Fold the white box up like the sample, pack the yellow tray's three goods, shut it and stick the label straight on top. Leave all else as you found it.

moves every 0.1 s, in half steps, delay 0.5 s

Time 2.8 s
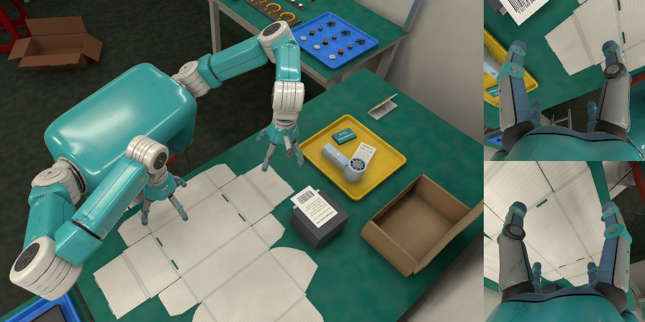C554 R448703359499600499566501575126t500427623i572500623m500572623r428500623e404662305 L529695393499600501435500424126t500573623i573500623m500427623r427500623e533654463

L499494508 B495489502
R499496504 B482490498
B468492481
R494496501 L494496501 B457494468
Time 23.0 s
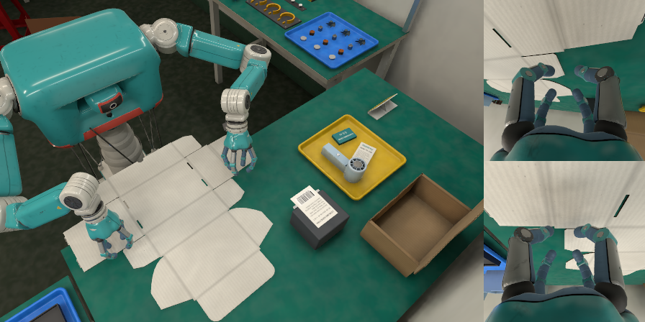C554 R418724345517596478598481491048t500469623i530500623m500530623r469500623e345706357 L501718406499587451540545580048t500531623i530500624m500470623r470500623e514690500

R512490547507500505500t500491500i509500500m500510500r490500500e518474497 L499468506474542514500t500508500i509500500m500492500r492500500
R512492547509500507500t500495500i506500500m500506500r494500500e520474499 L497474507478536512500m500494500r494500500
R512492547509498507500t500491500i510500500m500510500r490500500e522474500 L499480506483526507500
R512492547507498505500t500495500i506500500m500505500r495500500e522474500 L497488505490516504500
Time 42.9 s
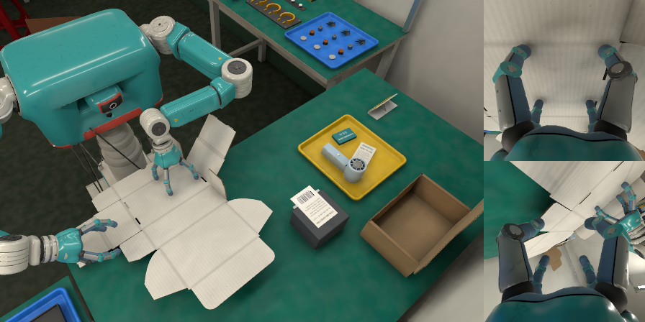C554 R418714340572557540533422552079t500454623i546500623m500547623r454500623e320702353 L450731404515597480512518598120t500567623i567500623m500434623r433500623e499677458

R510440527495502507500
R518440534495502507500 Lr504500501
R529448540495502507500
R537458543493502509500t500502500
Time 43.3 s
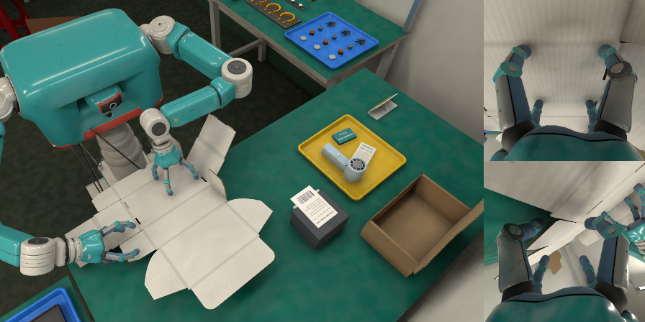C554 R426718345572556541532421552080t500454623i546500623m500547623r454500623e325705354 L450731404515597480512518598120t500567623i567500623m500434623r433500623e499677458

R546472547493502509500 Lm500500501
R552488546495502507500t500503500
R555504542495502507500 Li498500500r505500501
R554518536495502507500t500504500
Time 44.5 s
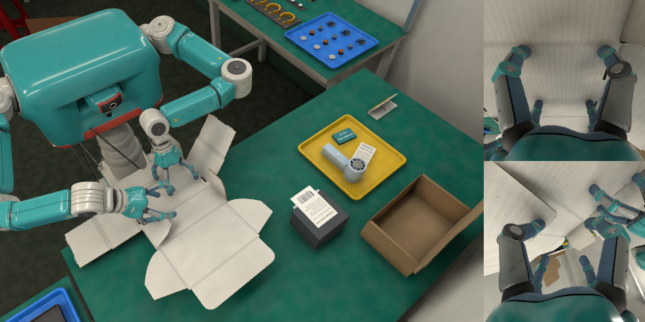C554 R450712366566569531544431558077t500456623i546500623m500547623r454500623e347697354 L450731404515597481512518598119t500566623i566500623m500434623r434500623e498676458

R457434485502500498500 Li497500502
R445440474505498495500t500498500
R437450463507496493500
R435458460505496493500 Lt500498500
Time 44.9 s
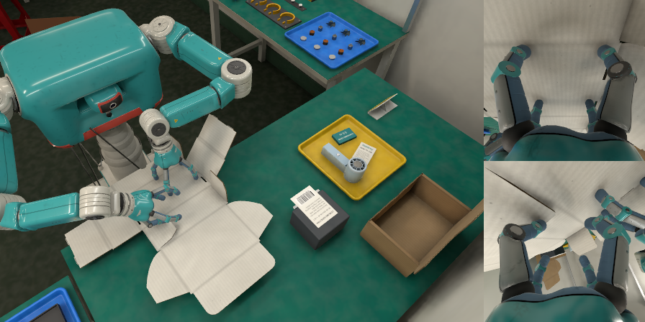C554 R450714366566569531545432558077t500456623i546500623m500547623r454500623e347697354 L450731404515597481512517598119t500566623i566500623m500434623r435500623e498676458

R446470464505498493500 Lr502500501
R461480474
R482488487 Lt500499500
L504514499i498500501
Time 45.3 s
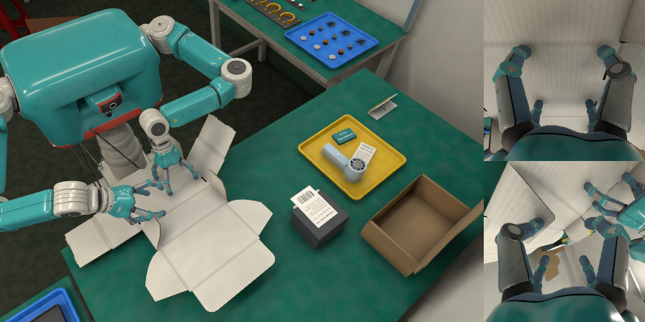C554 R439701361567566534542429556080t500453623i546500623m500547623r454500623e337692351 L450731404515597480512518598119t500566623i566500623m500434623r434500623e498676458

hold
Lt500500501m500499500
R500500498502500498500t500503500i498500500m500498500r502500500 Lm500499500
R501502484502506498500t500505500i493500500m500493500r507500500 Lt500501500m500500501
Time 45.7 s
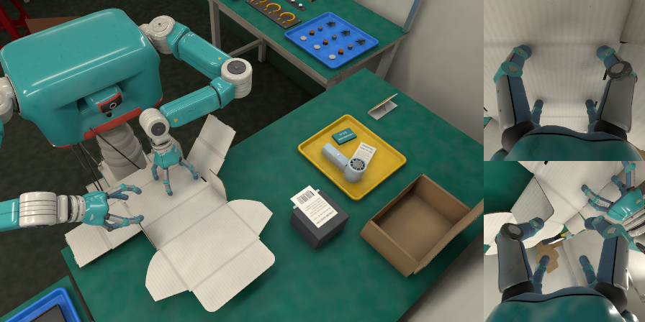C554 R430696356569563535539426555080t500453623i546500623m500547623r454500623e330692350 L450731404515597480512518598118t500565623i566500623m500434623r434500623e498676458

R503506465503512495500t500502500i498500500m500497500r502500500 Li498500500m500501500
R506512434506524489500t500505500i493500500m500492500r507500500 Lr502500500
R507518406510534484500t500514498i482500497m500482497r518500497
R509524391512538484500t500502500i498500500m500498500r502500500
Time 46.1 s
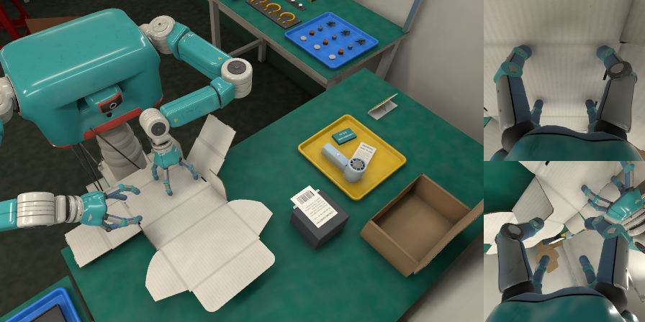C554 R430696355569562536538426555079t500454623i546500623m500546623r454500623e330692350 L450731404515597480512518598118t500565624i566500624m500433623r434500623e498676458

R512530397512538484500t500499501 Lt500501500i499500501
R517544418508530487500t500495501i507500501e505524507
R525556441505520491500
R531564467501510496500
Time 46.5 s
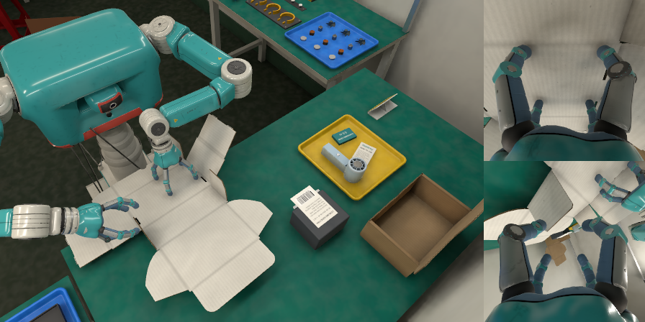C554 R431699342579556526541421545061t500462623i537500623m500537622r463500623e327696351 L450731404515597480512518598119t500565623i566500623m500434623r434500623e498676458

R536568484 Lr502500502
R546548499 Lt500502500m500501501
R554516510
R539476516495494495500
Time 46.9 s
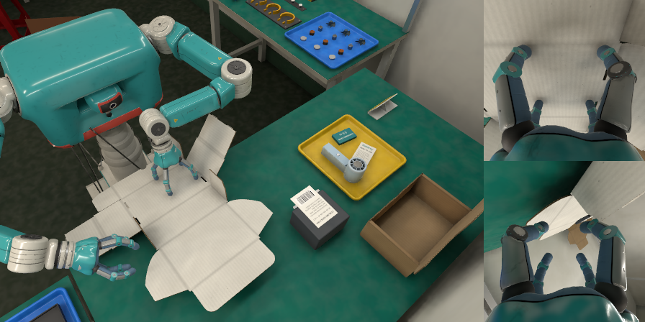C554 R435708324588546511541414531065t500460623i539500623m500539623r461500623e329701353 L450731404515597480512518598119t500565623i566500623m500434623r434500623e498677458

R513450520490488487500
R490438526476480477500 Lt500500499
R474436530463474470500t500501500 Lr502500500
R465442536454468465500
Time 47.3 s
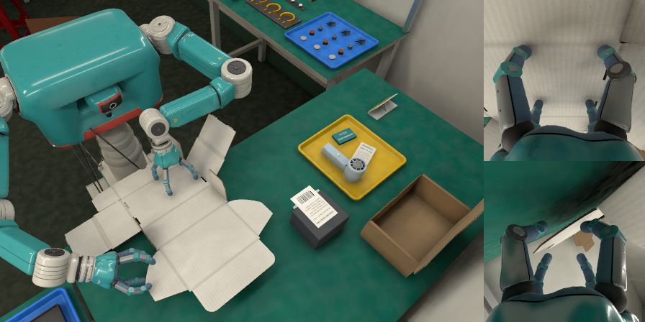C554 R445717323588546510541414530066t500460623i539500623m500539623r460500623e338705355 L450731404515597480512518598120t500567623i566500623m500434623r434500624e498676458

R462450539450466466500 Lm500500499
R460458539449464470500t500503500 Lt500499501
R458462541447464474500
R457468545446464478500e476502500
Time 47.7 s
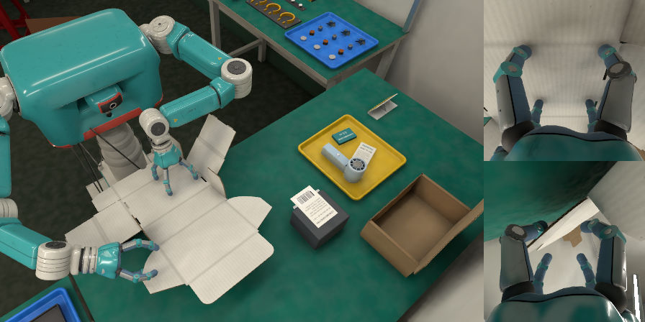C554 R444706328592534516523416549067t500459623i539500623m500540623r460500623e336706355 L450731404515597480512518598120t500567623i566500623m500434623r434500624e498676458

R453474548444466481500t500505499 Lm500500501
R450482553440470481500
R448490555438476482500t500506499 Li500500499
R448500557436484482500 Lr503500502
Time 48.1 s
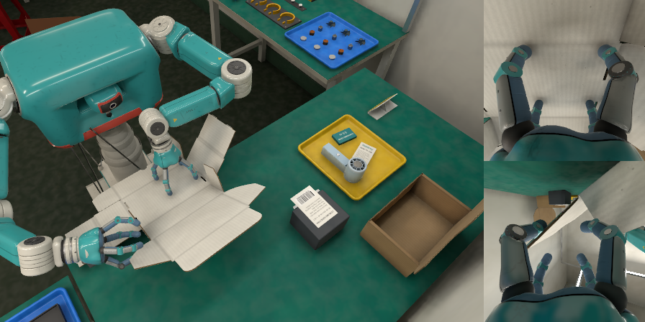C554 R436696338592522531488439579068t500458624i540500623m500540623r460500623e330711357 L450731404516596479512519597119t500566623i566500624m500434622r434500623e498676458

R449508559434488482500
R449516559436492482500t500505499
R451522559438496480500 Li500500501
R466518542457498485500e447518525
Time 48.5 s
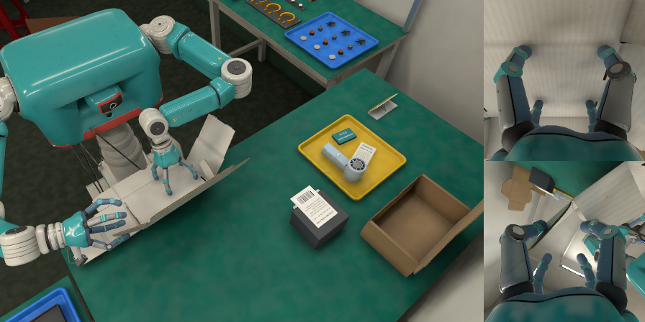C554 R425692349588525541463481591067t500459623i540500623m500540623r460500623e323712358 L450731404516596479512519597119t500566623i566500623m500434623r434500623e498676458

R485508521479498493500
R502498498500498500500 Lm500500501
R514492484517500505500t500502500 Lt500500499i501500500
R531482465538502512500
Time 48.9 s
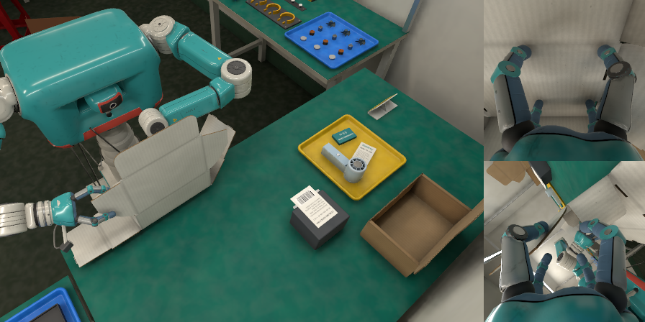C554 R414696361589531533458530586065t500461623i540500623m500540623r460500623e309718363 L450731404516597480512518598119t500566623i566500623m500434623r434500623e498676458

R544476448558502519500t500501500
R553480441566506520500
R553488441566512520500t500500501 Lm500501499r502500500
R554498443564516518500t500499500 Lt500500501
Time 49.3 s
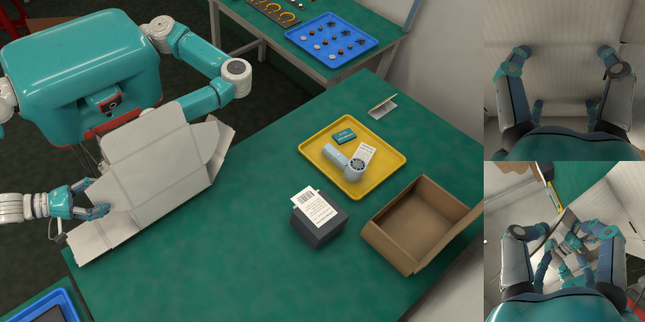C554 R413696362589531532458534584064t500462623i540500623m500540623r460500623e307718363 L450731404516597479512519597119t500566623i566500623m500434624r434500624e498676458

R551504441562518518500t500498500i502500500m500502500r498500500
R541510443558520519500t500498499
R525514443550520520500t500496500i503500500m500503500r497500500
R489512447535516515500 Lr502500501
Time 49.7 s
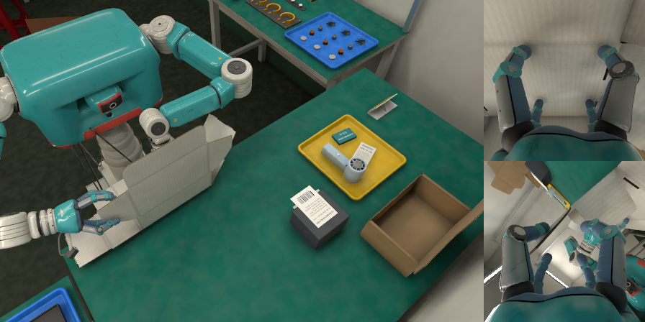C554 R423693351587526541461488591064t500462623i540500623m500540623r460500623e321713358 L450731404515597480512519598119t500566622i566500623m500434624r434500623e498676458

R454506451518512509500
R449502460509508505500e461492494
R466500475505504503500
R484500488
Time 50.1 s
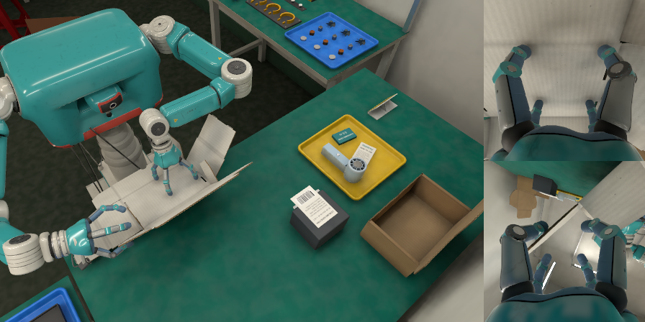C554 R432695338590522538478446581069t500459623i541500623m500541623r459500623e330710356 L450731404515597480512518598119t500566623i566500623m500434623r434500623e498676458

hold
Lm500501501r502500502
R500500498
R498500500i501500500m500501500r499500500
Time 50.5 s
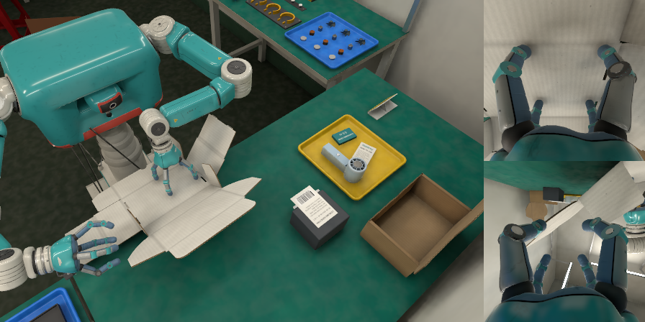C554 R423696330591523535486437576072t500457623i542500623m500542623r457500623e324708355 L450731404515597480512518598119t500566623i566500623m500434623r434500623e498677458

R492504511503500506500 L504514499502500502500t500499500m500500501
R482510525508502511500t500499500i502500500m500502500 L504514499505500503500m500499500
R464524550516502522500r499500500 L504514499509500507500
R447534573523502531500t500498500r498500500 L506514497514500510500m500500499r501500500
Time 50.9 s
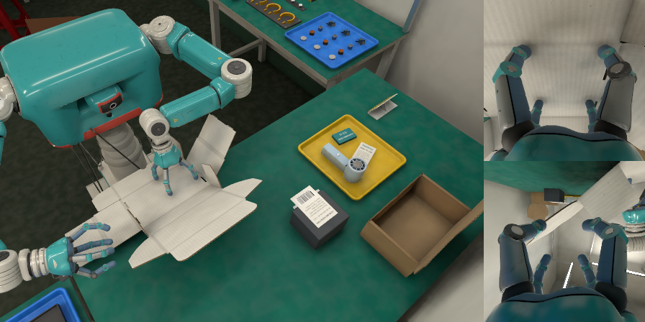C554 R423696330591523535487437577072t500457623i542500623m500542623r457500623e323708355 L450731404515597480512518598119t500566623i566500623m500434623r434500624e498676458

R437538587526502536500i501500500 L504514497514500512500
R434542592526502538500i502500500m500502500r498500500e415486516 L504514499516500512500
R434544592529502540500t500499500e420478517 L504514499516500512500
R432544592529502540500t500499500 L504514499514500512500
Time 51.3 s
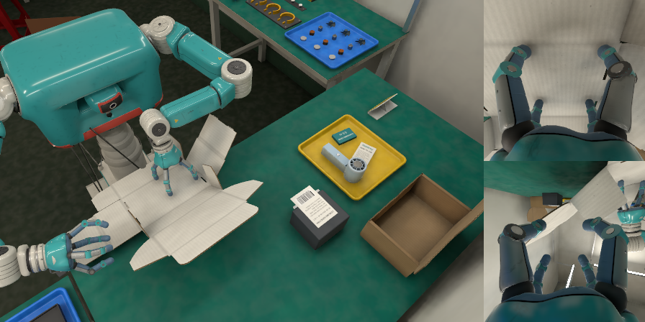C554 R418699336589529535493432573074t500456623i544500623m500544623r457500623e317709356 L450731403513598483512515598119t500566623i566500623m500434624r434500624e498677458

R434542592529502540500t500499500r499500500 L502514500511500508500r501500500
R436544591528504538500 L502514502507500505500
R448550579525502532500 L500514502503500504500
R468556566520500525500 L500514502502500502500
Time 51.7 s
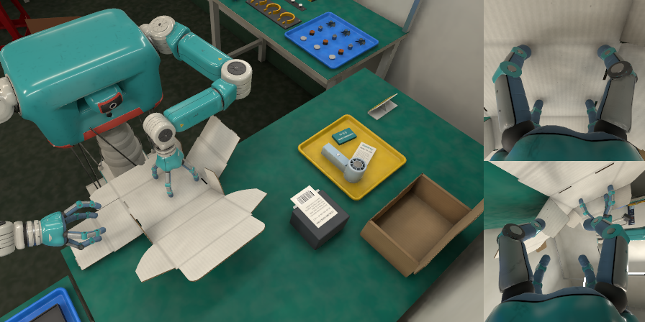C554 R404708355580545540516420558077t500455623i545500623m500545623r455500623e299707360 L450731403505600494511506599119t500566623i566500623m500434623r434500623e498677458

R498554551512500514500 Li500500501
R524542537505500503500
R533512527 Lm500500501r501500501
R532478525498500500500
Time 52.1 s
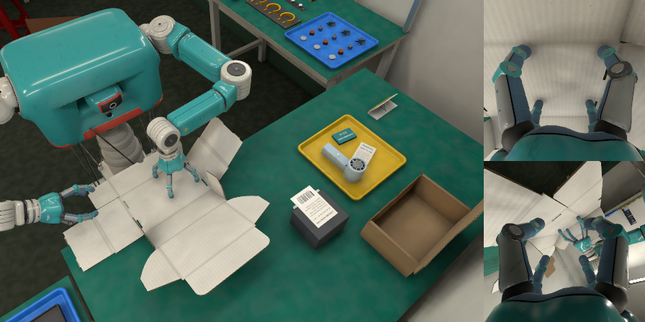C554 R390719374567556548540418541078t500454623i546500623m500546623r454500623e286703365 L451731403500600499511501599119t500566623i566500623m500434623r434500623e498678457

R528450522496500503500
R523436519495500505500
R528438524495500507500
R538446532493498509500
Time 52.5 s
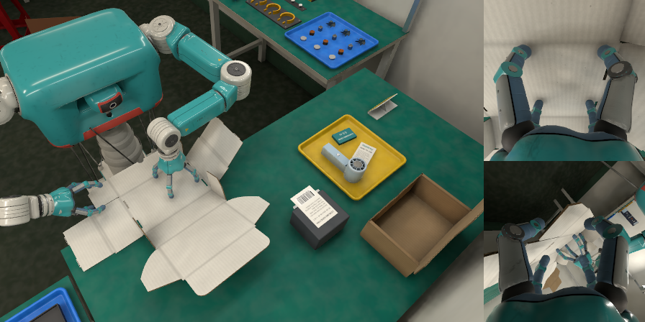C554 R392727383564557552545418536078t500454623i546500623m500546623r454500623e288708365 L451731403500600499511501599119t500566623i566500624m500434623r434500623e498678457

R549460539493498509500 Li501500500m500500499
R554474544493500509500
R554492546493500509500t500503500
R554508544495500507500 Li501500499
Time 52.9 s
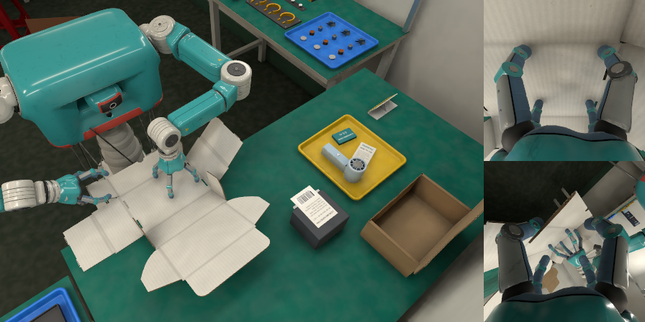C554 R398716388562561549548421539080t500452623i546500623m500546623r454500623e296703359 L451731403500600499511501599119t500566623i566500624m500434624r434500623e498678457

R551528538497500505500t500503500
R544542535497500505500t500503500
R533548527
R521546517
